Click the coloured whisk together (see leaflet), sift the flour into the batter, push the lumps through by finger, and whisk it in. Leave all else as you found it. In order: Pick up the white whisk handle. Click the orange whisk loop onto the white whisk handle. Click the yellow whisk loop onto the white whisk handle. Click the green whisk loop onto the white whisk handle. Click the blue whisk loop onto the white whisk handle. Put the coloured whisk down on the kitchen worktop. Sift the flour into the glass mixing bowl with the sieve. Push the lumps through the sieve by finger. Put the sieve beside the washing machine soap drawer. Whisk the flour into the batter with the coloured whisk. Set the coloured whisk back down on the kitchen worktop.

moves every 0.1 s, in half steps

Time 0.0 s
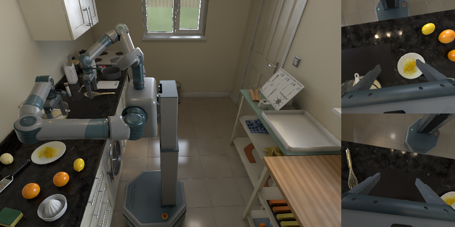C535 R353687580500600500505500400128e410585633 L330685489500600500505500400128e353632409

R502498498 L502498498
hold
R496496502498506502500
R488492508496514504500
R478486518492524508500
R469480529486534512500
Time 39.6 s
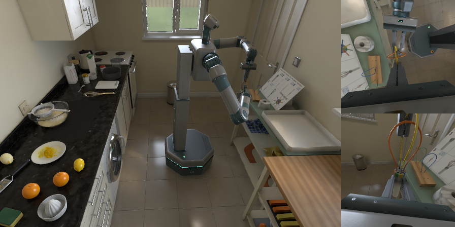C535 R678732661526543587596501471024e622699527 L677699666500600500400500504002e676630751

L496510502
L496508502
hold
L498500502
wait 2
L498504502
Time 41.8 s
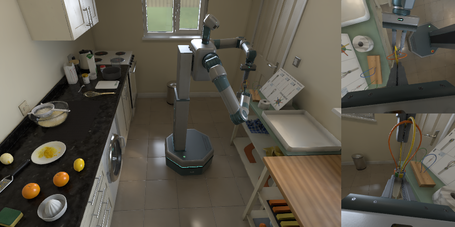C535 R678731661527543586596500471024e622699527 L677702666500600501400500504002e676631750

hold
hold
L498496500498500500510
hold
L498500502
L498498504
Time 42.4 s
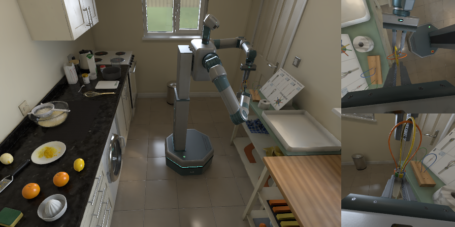C535 R678732661527543586596500471024e622699527 L677701666500600500400500504012e676631750

L496484504
L498464506
L502442510500498500500
L508432518500492500503
L523444534500478500500
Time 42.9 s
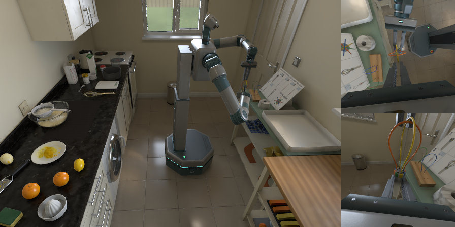C535 R678732661527543586596500471024e622699527 L678695667500600500400500504012e675626752

L539466547500462500503
L555490561500448500500e483490546
L565506569500440500500
R498498502 L572516572500436500500
L574518572500436500504
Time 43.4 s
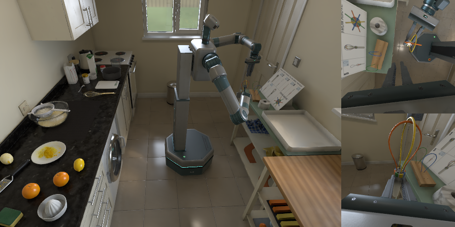C535 R678732661527543586596500471024e622699527 L690691680500600500406500465017e671624763

L572520572502436500500
L570522573502434498500
L565528569502434498500
L561534563500434498500
L555542555500436498500
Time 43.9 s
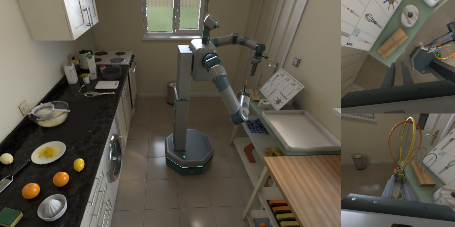C535 R678732661527543586596500471024e622699527 L706696695499600500435500424021e668628771

L551548551500436498500
L547550547500438498500
L541548543500442498500
L531538533500452498500e500518504
L523526524500466498500
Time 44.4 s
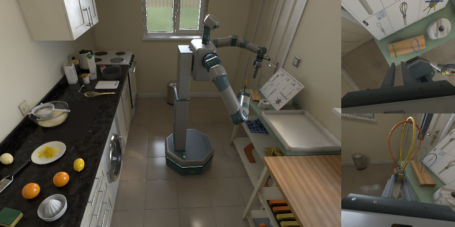C535 R678732661527543586596500471024e622699527 L716707705499600500476500403021e666634774

L510514514500482498500
hold
hold
L498498500
hold
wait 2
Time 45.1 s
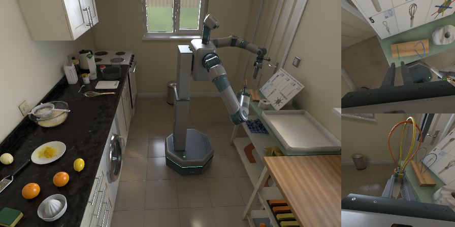C535 R678732661527543586596500471024e622699527 L718709707500600500483500401021e666635774

L498508500
L498522500
L498542500500498500500
L498554500
L498560500
